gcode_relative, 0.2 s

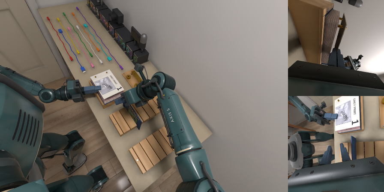R 379 -22 157, -39 49 -78, 91 6 -41, 26. L 359 124 84, 89 -45 2, 0 5 100, 1. Base. Camera 209 -249 665, 43 31 -85, 74 -65 14

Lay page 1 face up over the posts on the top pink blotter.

T1 G91 G1 X7.7 Y-23.8 Z-6.4 A-3.5 B-7.2 C-2.4 S26.0
T2 G91 G1 X0.0 Y0.0 Z0.0 A0.0 B0.0 C0.0 S0.0
